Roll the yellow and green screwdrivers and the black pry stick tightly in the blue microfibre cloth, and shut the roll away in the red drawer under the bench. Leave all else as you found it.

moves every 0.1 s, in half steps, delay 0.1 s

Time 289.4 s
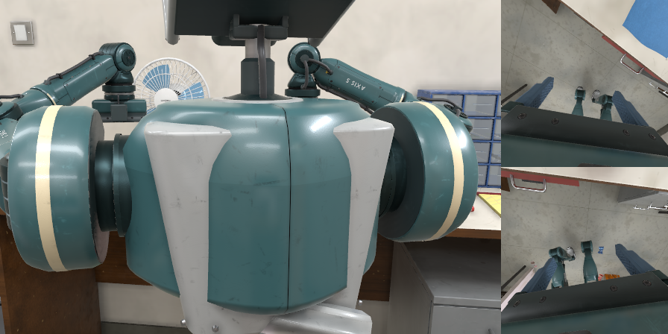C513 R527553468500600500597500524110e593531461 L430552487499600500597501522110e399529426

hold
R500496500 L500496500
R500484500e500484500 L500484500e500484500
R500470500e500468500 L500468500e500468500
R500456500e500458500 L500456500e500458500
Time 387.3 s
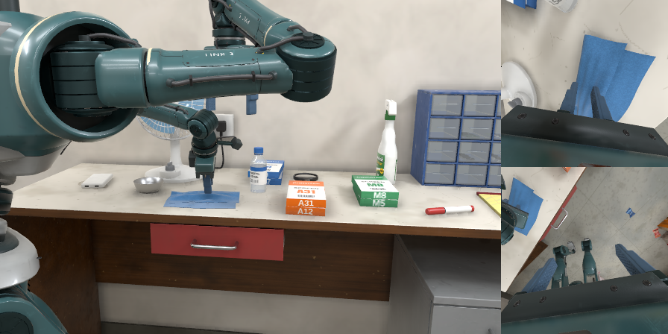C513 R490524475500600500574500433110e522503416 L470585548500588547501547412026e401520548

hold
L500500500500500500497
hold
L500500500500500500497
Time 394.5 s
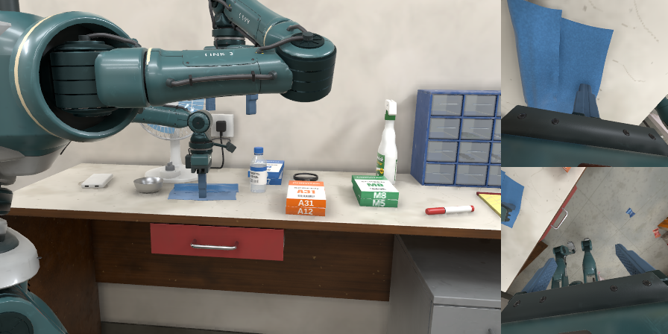C513 R490524475500600500574500433110e522503416 L465594551501600501501501400000e390528551

L504502462
L505502460
L505502460e511498496
L504502462
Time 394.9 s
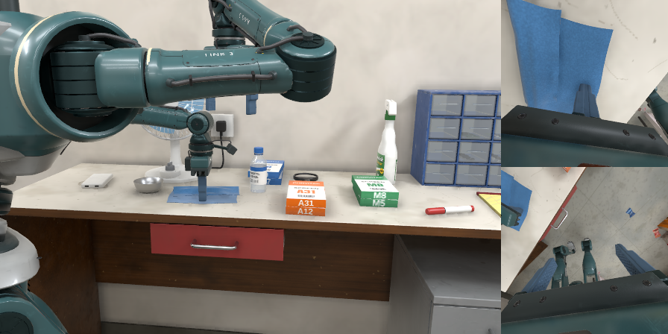C513 R490524475500600500574500433110e522503416 L466594544501600501501500400000e391529551

L504502464
L504502464
L503500468
L502484482
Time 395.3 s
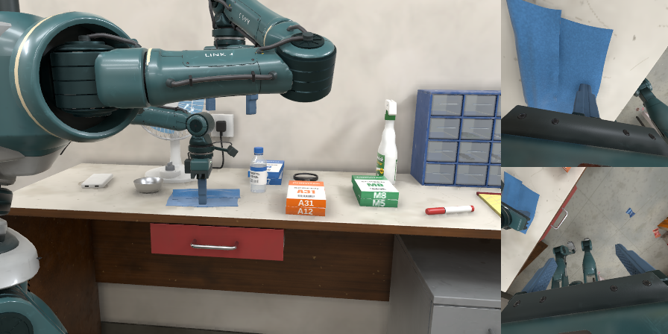C513 R490524475500600500574500433110e522503416 L467594537501600500501500400000e393528550

L502466498
L505456515
L506458530
L508468549
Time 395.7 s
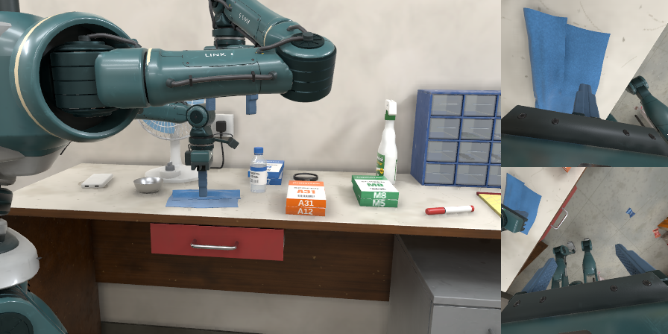C513 R490524475500600500574500433110e522503416 L468588536501600500501500400000e394526550

L509484561
L508494559
L506496546
L505498526
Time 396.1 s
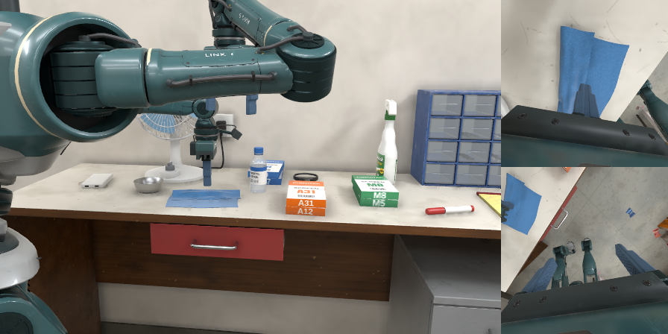C513 R490524476500600500574500433110e522503416 L469583548500600500501500400000e394523551

hold
hold
hold
L500510510
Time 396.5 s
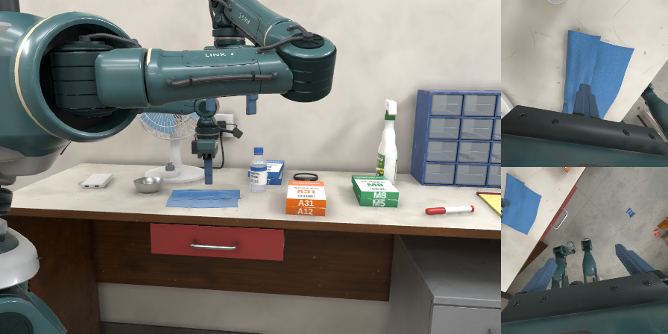C513 R490524475500600500574500433110e522503416 L470583550500600500501500400000e394523551

L500520518
L498524518
L499520514
L500516508
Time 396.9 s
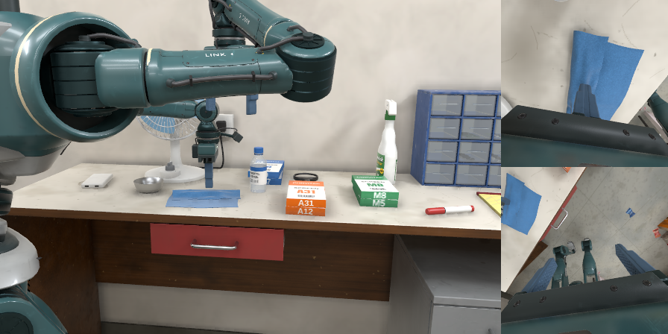C513 R490524475500600500574500433110e522503416 L470587554500600500501500400000e394524550

L502514502
L500514502
L500512500
L500508500e502494500
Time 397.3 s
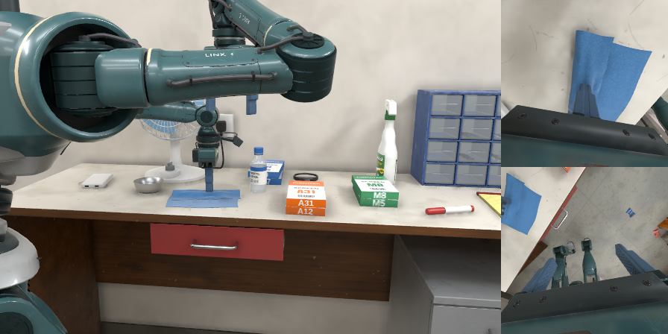C513 R490524475500600500574500433110e522503416 L470590555500600500501500400000e395526550

Le502494500
hold
hold
hold
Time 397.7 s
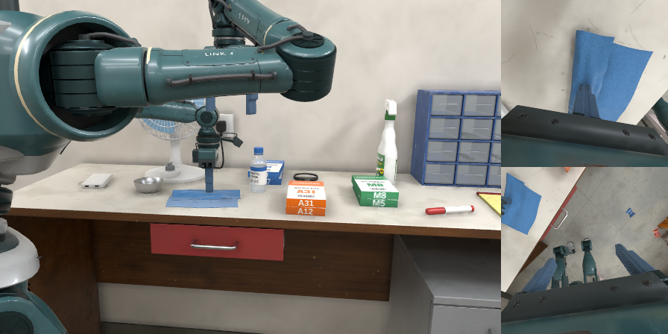C513 R490524475500600500574500433110e522503416 L470590555501600500501500400000e395525550

L499504506
L499504514
L500504518
L500504518
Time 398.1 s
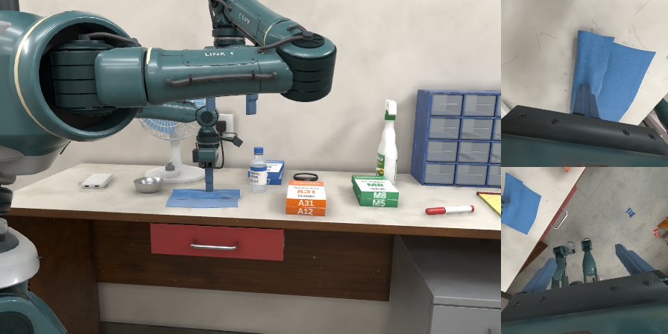C513 R490524475500600500574500433110e522503416 L470590557500600500501500400000e395525550

L500506516
L500506516
L500504516
L500504516
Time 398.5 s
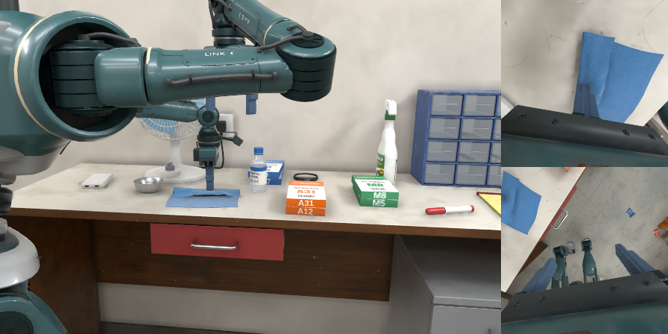C513 R490524475500600500574500433110e522503416 L470590560501600500501500400000e395525550

L500506510
hold
hold
L500506510
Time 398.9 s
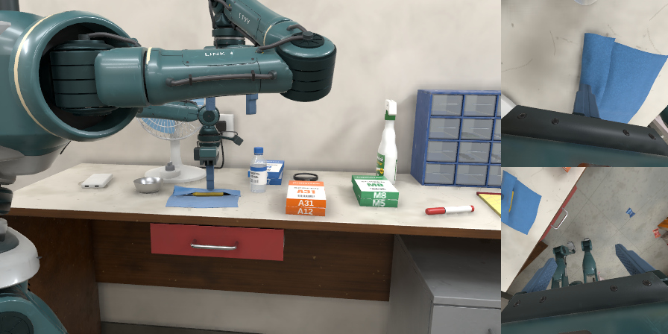C513 R490524475500600500574500433110e522503416 L470590562501600500501500400000e396525549

L499506522
L498506526
L500506527
L500506529
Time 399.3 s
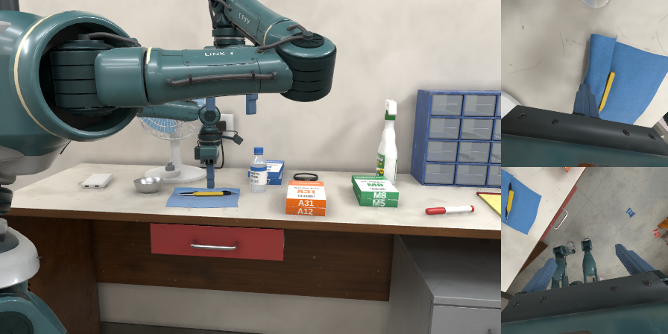C513 R490524475500600500574500433110e522503416 L469590567500600500501500400000e396525549

L500506529502500500500
L500506527510500500500
L500504527520500500500
L500504527522500501500
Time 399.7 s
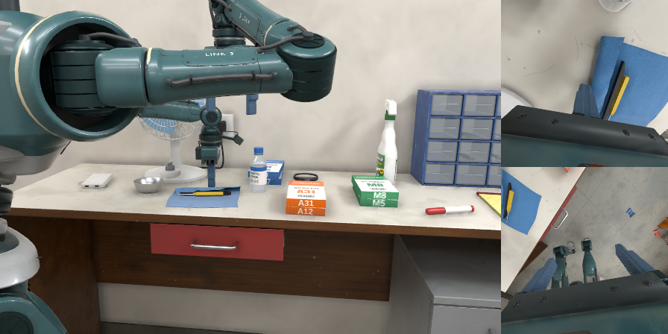C513 R490524475500600500574500433110e522503416 L470591573500600505501505400000e398525548

L500508527522500501500
L502504527521500498500
L500496527516500500526
L499476514506500499500
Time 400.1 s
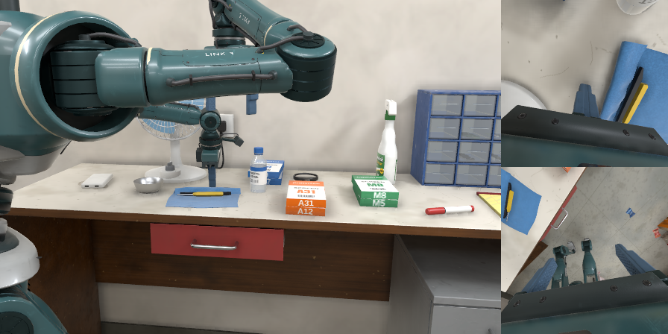C513 R490524475500600500574500433110e522503416 L470592578500598519501519402000e398524548

L497462493496500501500
L493462468487500501500
L490474444482500500500e481486514
L488480434480500500500
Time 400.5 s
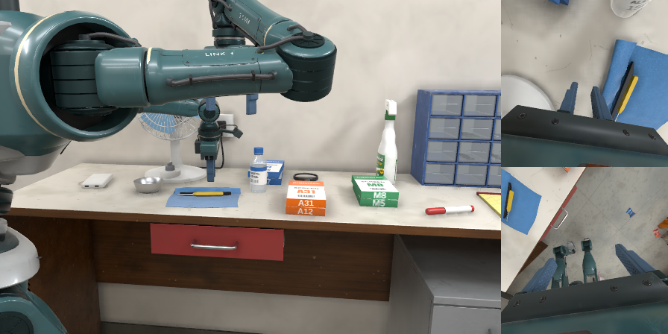C513 R490524475500600500574500433110e522503416 L469586576500598518500518402026e396522550

L488482432480500500500
L489486440482500500500
L490490453485500501500
L495494474492500500500
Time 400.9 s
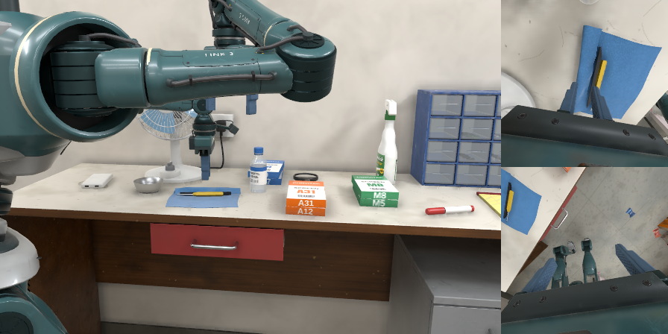C513 R490524475500600500574500433110e522503416 L466582563500600504501504400026e391521553

L500498492496500501500
hold
hold
L515518518500500500474
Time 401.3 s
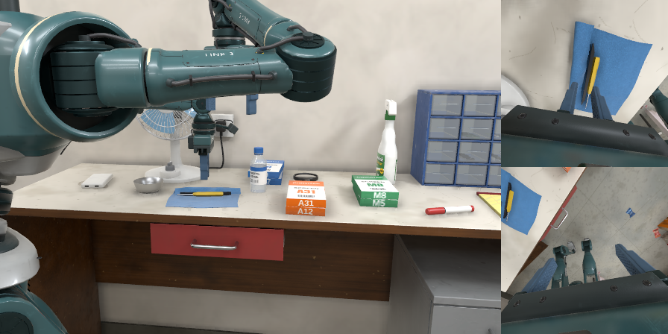C513 R490524475500600500574500433110e522503416 L466581559500600500501500400026e391521553

L526534532
L519536525
L508528510
L502524502
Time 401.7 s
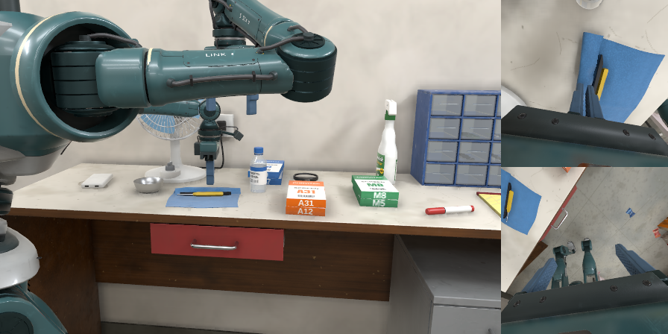C513 R490524475500600500574500433110e522503416 L470587564500600500501500400002e396523550

L500522502
L499514512
L500506520
L499506524
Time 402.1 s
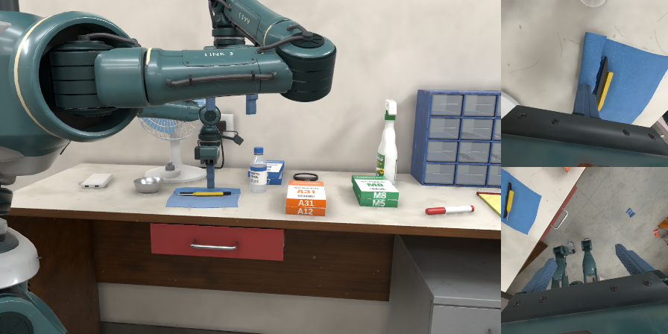C513 R490524475500600500574500433110e522503416 L470590565500600500501500400000e397525549

L499506524
L501506525
L500506527
L501508525506500499500
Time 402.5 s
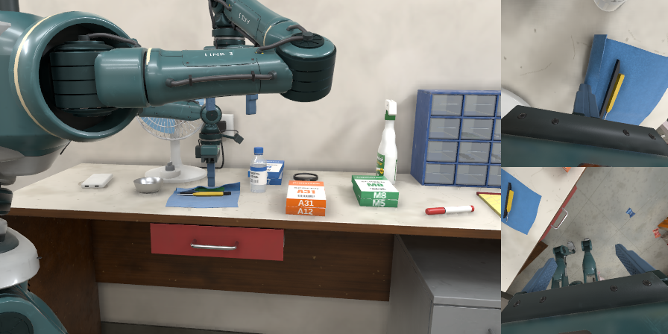C513 R490524475500600500574500433110e522503416 L470590571500600500501500400000e398525548

L501508525515500499500
L499508522520500500500
L499508522522500501500
L501508525522500501500
